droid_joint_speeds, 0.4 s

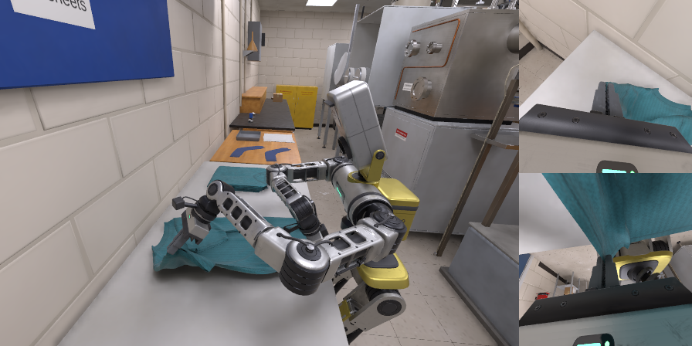R joints 87 -12 -87 97 -66 88 -77, 166 129 930, -47 -5 -88, 11 -99 0, 3. L joints 98 40 -87 87 -124 84 -110, 624 260 1033, 62 27 -74, 40 -91 0, 3. Torso joints 356. Base. Camera 365 760 1501, 4 -91 -41, -100 -6 4

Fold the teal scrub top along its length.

[0.00, 0.24, 0.07, 0.26, 0.02, -0.01, 0.02, 1.00, 0.11, -0.33, 0.05, -0.17, 0.10, -0.04, -0.28, 0.99, 0.000, 0.000, 0.000, 0.000]
